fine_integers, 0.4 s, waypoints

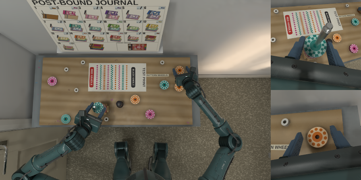R 676 -223 47, 71 12 -70, 17 -99 -1, 67. L 453 221 221, 66 -29 -70, -41 -91 0, 52. Base. Camera 411 47 1185, 13 -1 -99, -1 -100 1
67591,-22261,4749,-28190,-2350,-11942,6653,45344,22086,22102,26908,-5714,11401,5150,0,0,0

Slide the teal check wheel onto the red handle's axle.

67591,-22263,4727,-28193,-2349,-11941,6653,45254,22090,21098,26921,-5714,11383,6650,62,-1,1
